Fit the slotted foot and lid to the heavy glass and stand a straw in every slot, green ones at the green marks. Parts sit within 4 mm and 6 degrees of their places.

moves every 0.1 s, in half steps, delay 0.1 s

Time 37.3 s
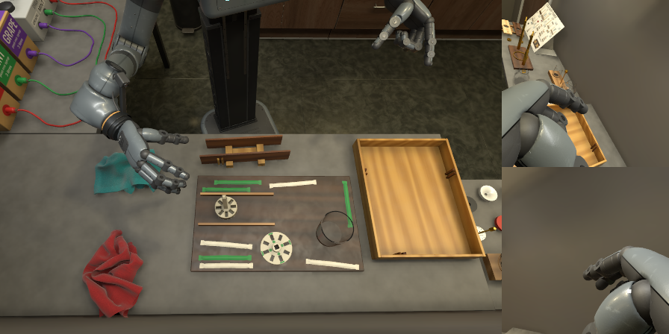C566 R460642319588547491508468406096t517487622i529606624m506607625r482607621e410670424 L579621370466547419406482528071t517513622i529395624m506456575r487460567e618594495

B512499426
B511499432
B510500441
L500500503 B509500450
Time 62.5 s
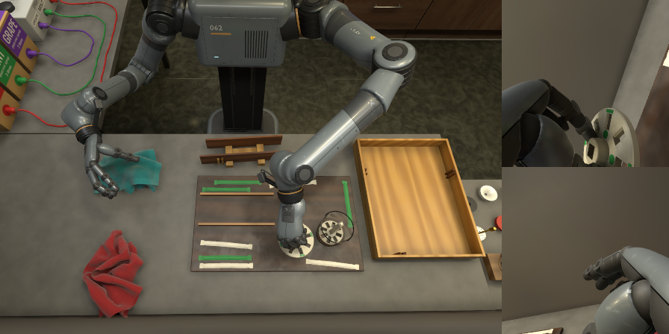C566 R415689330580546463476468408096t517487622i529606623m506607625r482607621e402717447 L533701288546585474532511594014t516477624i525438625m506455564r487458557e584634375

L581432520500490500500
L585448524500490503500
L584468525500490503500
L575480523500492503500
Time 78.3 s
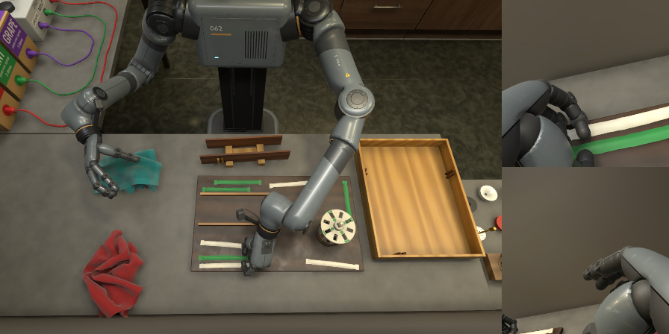C566 R415689330580546463476468408096t517487622i529606623m506607625r482607621e402718447 L495732280455589500486493599002t518467607i525440609m506456575r487460566e570664368

Lt500498500i500505500
L500498500t500501500i500502499
Lt501498498i500503498m500500497r500500498
Li500503497r500500497
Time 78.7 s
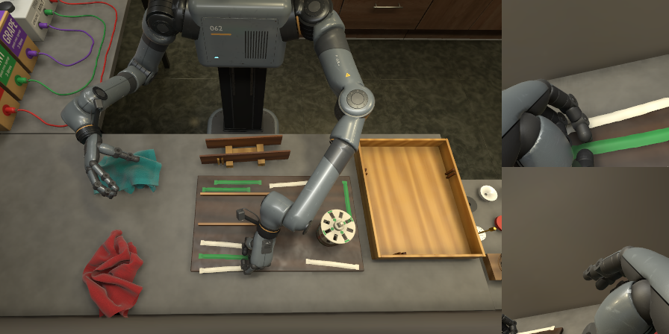C566 R415689330580547463476468408096t517487622i529606623m506607625r482607621e402718447 L495732280455589501486492599000t517467608i525443610m506456575r487460566e570664368

Lt501495498i500504498m500500497
Lm500500497r500500497
Lm500500497r500500497
Lm500500497
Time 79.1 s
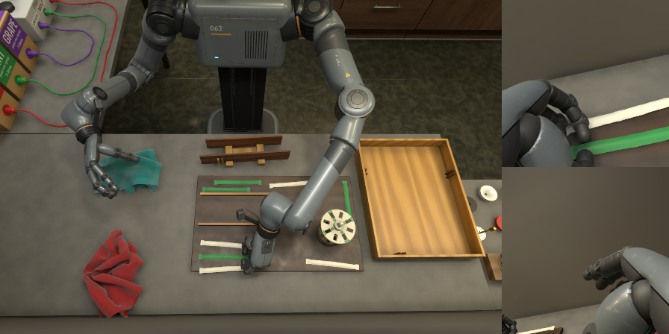C566 R415689330580547463476468408096t517487622i529606623m506607625r482607621e402718447 L495732280455589501486492599001t517467608i525443609m506456572r487460563e570664368

L500494500m500500497r500500497
L500488500
L500480500m500500497r500499498
L500478500
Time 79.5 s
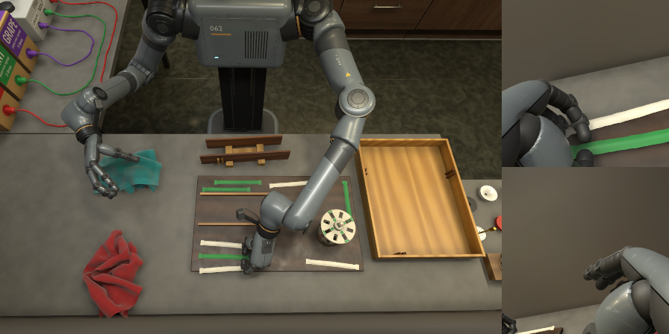C566 R415689330580547463476468408096t517487622i529606623m506607625r482607621e402718447 L495731280455589501486492599000t517467608i525443609m506456568r487460560e570663368

L500480500
L500486500r500499499
L500492500
L500496500
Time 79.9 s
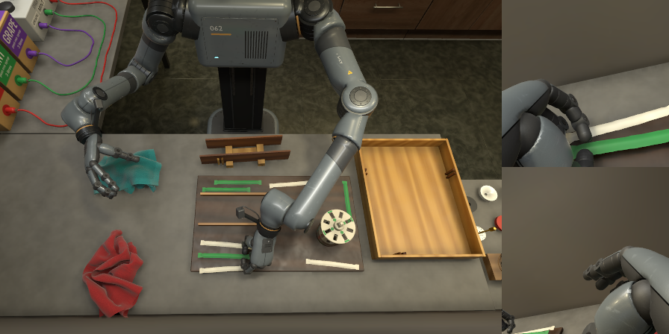C566 R415689330580546463476468408096t517487622i529606623m506607625r482607621e402718447 L495727280455589501486492599000t517467608i525443609m506456566r487459559e571661368

hold
hold
L506494500500500497500
L511486500501498490500
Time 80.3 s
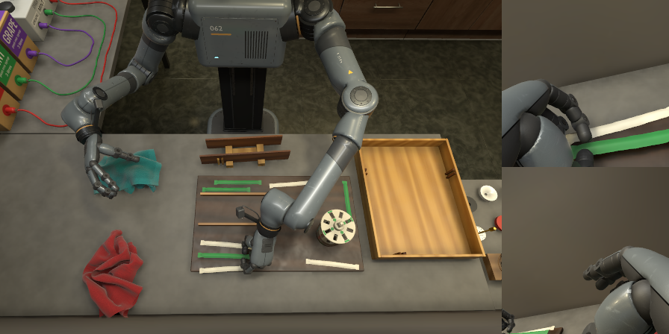C566 R415689330580546463476468408096t517487622i529606623m506607625r482607621e402718447 L495727280455589501486492599000t517467608i525443609m506456566r487458558e571661368

L520474502503498483500
L527466504504500476500
L534456502505500469500
L540450502506500465500
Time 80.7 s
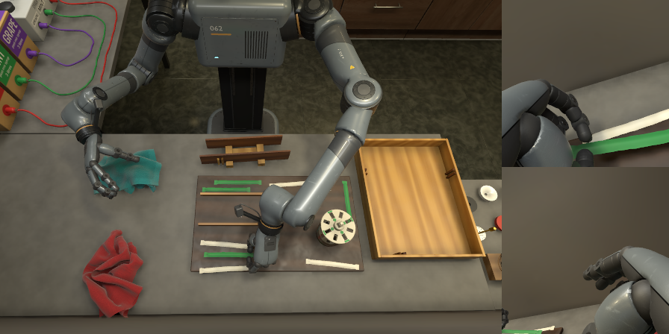C566 R415689330580546463476468408096t517487622i529606623m506607625r482607621e402718447 L500721280468595502485493599000t517467608i525443609m506456566r487458558e572656368

L541450504508500463500
L541450504506500462500
L540450502506500462500
L540450502508500460500
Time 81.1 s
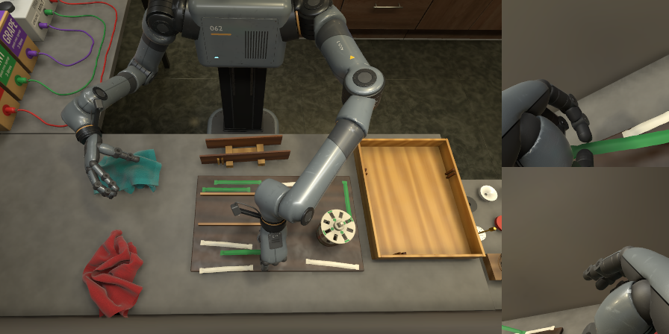C566 R415689330580546463476468408096t517487622i529606623m506607625r482607621e402718447 L510711281495600506482493598000t517467608i525443609m506456566r487458558e569646367

L541450504508500460500
L541452504506500462500
L541452504506500462500
L541452501506500462500
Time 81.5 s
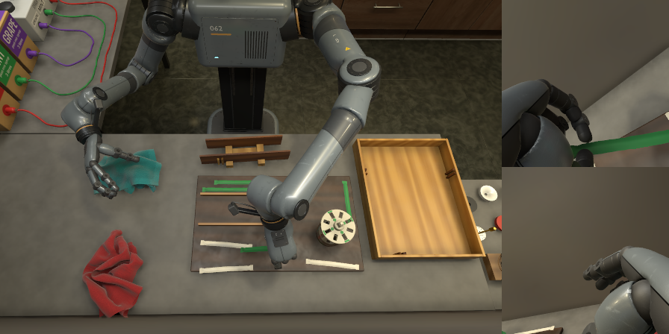C566 R415689330580546463476468408096t517487622i529606623m506607625r482607621e402718447 L520700282523597511480494598000t517467608i525443609m506456566r487458558e564638367

L542452502506500462500
L541454504506500462500
L541454504506500462500
L541454504506500462500
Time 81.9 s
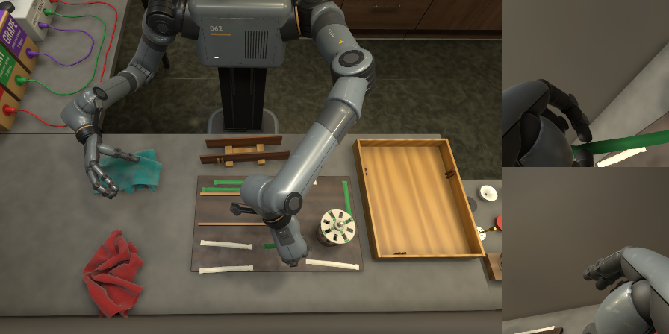C566 R415689330580547463476468408096t517487622i529606624m506607625r482607621e402718447 L530690282549586515479495598000t517467608i525443609m506456566r487458558e559632367

L541454504506498462500
L542454502505498463500
L542454502505500463500
L544456504506500462500
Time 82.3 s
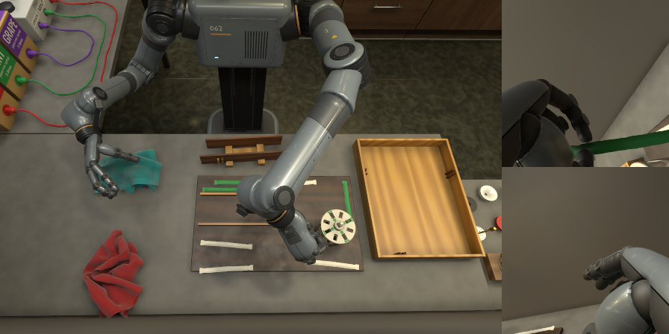C566 R415689330580546463476468408096t517487622i529606623m506607625r482607621e402718447 L540680283570569518477498597000t517467608i525443609m506456566r487458558e554628367

L538462504505500466500
L531468502505500472500
L523476502504500479500
L516484501503500486500
